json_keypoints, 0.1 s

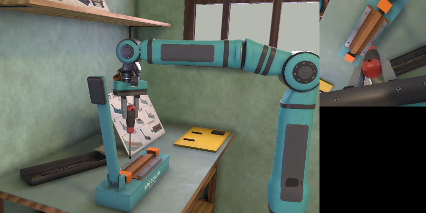R 541 256 1051, 0 0 -100, 40 92 0, 31. Camera -184 1004 1305, 61 -77 -21, -78 -63 3
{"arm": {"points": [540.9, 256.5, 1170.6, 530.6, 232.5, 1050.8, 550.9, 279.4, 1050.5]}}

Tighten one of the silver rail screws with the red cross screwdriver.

{"arm": {"points": [540.5, 258.3, 1170.4, 543.7, 237.1, 1050.6, 537.5, 278.2, 1050.3]}}
